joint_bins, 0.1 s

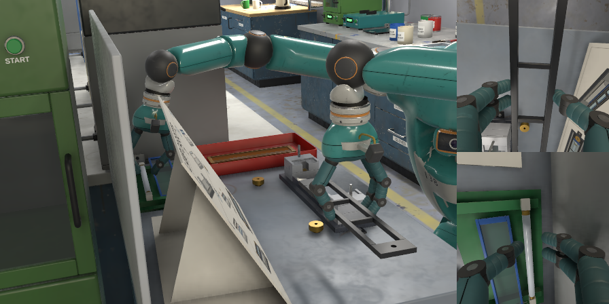R joints 120 75 -87 65 95 -78 38, 674 -418 898, 23 -8 -97, 90 -36 25, 23, tips 0 -20 145, 12 19 146, -12 19 147. L joints 129 55 -79 83 -75 96 38, 568 115 944, 0 0 -100, 94 -33 0, 50, tips 0 33 145, 12 -34 146, -12 -34 146. Torso joints 351. Base. Camera 1183 711 1334, -52 -79 -32, -83 56 -6

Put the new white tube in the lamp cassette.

126 132 128 132 128 130 128 46 128 128 128 128 128 128 128 128 128 128 128 128 128 128 128 128 71 128 128 128 128 128 128 128 128 128 128 128 128 128
